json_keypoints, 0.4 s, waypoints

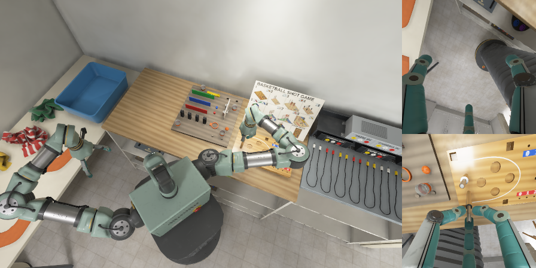R 111 -532 169, 0 0 -100, -99 10 0, 15, tips 0 -15 146, 13 8 146, -13 8 147. L 399 213 328, 0 0 -100, 0 -100 0, 142, tips 0 82 147, 71 -41 147, -71 -41 147. Base. Camera -222 23 1277, 39 -28 -87, -59 -81 0
{"right": {"points": [111.1, -532.6, 288.9, 127.8, -534.1, 168.9, 93.3, -530.5, 169.0], "thumb": [0.0, -15.3, 146.3], "index": [13.4, 8.1, 146.3], "middle": [-13.1, 7.8, 146.7]}, "left": {"points": [399.5, 212.7, 448.3, 399.4, 131.7, 328.3, 399.2, 293.8, 328.3], "thumb": [0.0, 82.0, 146.6], "index": [71.1, -41.1, 146.5], "middle": [-71.1, -41.0, 146.5]}, "base": [0.0, 0.0, 0.000]}

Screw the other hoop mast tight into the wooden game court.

{"right": {"points": [110.7, -532.9, 289.2, 121.0, -519.0, 169.2, 100.0, -546.7, 169.2], "thumb": [0.0, -15.0, 146.5], "index": [13.2, 8.1, 146.3], "middle": [-12.9, 7.6, 146.6]}, "left": {"points": [399.3, 212.4, 448.9, 399.3, 131.3, 328.9, 399.1, 293.4, 328.8]}, "base": [0.1, 0.0, -0.001]}
